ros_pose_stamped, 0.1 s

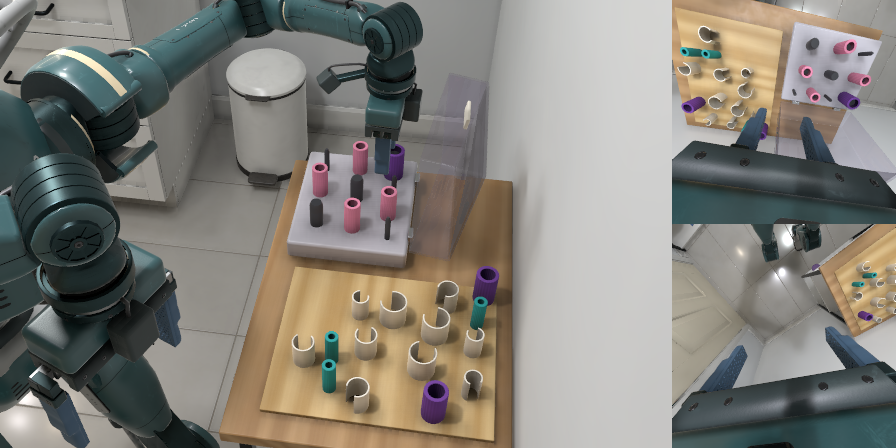R 404 -103 442, 0 0 -100, 0 100 0, 110. L 358 468 259, -1 1 -100, -33 94 1, 48. Base. Camera 765 -342 1040, -36 59 -72, 86 52 0
right_pose: {position: {x: 0.4039, y: -0.1034, z: 0.4425}, orientation: {x: 0.001, y: 1.000, z: 0.000, w: 0.001}}
right_gripper: {position: 0.1100}
left_pose: {position: {x: 0.3577, y: 0.4680, z: 0.2585}, orientation: {x: 0.169, y: -0.986, z: -0.006, w: 0.004}}
left_gripper: {position: 0.0481}
base: {forward: 0.0000, left: 0.0000, turn_left: 0.000}

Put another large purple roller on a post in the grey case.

right_pose: {position: {x: 0.4040, y: -0.1034, z: 0.4425}, orientation: {x: 0.001, y: 1.000, z: 0.000, w: 0.000}}
left_pose: {position: {x: 0.4034, y: 0.4524, z: 0.2685}, orientation: {x: 0.167, y: -0.986, z: -0.004, w: 0.004}}
base: {forward: -0.0003, left: 0.0001, turn_left: 0.000}
